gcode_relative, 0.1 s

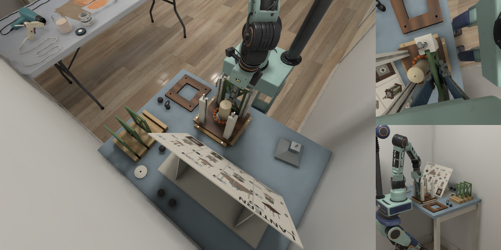R 262 48 107, 0 -11 -99, -100 -1 0, 5. Base. Camera 692 203 698, -33 -33 -88, -63 78 -6

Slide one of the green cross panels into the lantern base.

G91 G1 X0.0 Y0.0 Z0.0 A0.0 B0.0 C0.0 S17.0
